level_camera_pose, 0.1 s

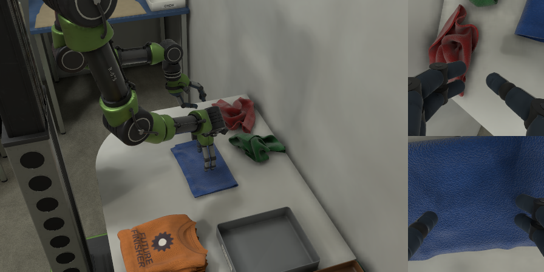R 6 1108 1168, 0 100 -2, 34 -2 -94, 84, tips 0 -51 146, 12 50 147, -12 50 147. L -19 1009 1378, 64 76 12, -66 62 -43, 22, tips 0 20 146, 12 -19 147, -12 -19 147. Base. Camera 1152, 0 65 76, 100 0 0
R502777542500600498534498406084t500500500i500500500m500500500 L495752595564576512434562457022t500500500i500500500m500500500 B500500500

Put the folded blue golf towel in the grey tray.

R502780542501600498534498406085 Li500499500
